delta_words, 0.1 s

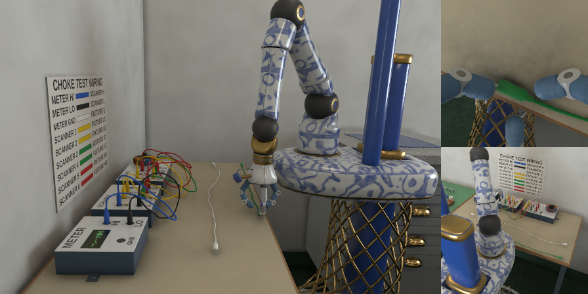R 130 396 949, -1 100 2, -4 -2 100, 38, tips 0 -27 133, 24 14 133, -23 14 133. Base. Camera 1210, 1 21 98, 100 -3 0

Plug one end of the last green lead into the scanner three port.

R down 5 tipaway 0 close 1t500499500i501500500m500500500 B500500500
